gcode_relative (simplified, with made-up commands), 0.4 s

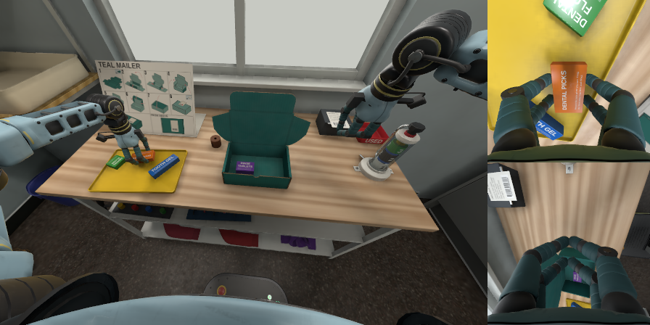R 509 -243 230, 26 0 -97, -97 0 -26, 0, tips 19 -6 131, 19 7 131, -19 5 130, -19 -8 130. L 523 458 32, 0 0 -100, 95 32 0, 42, tips 19 29 131, 19 -29 131, -19 -29 131, -19 29 131. Base. Head 6 50. Camera 130 8 521, 63 6 -77, 10 -100 0

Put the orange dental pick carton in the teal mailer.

T2 G91 G1 X-2.7 Y-42.0 Z43.6 A-0.1 B-0.2 C-2.1 S26.9
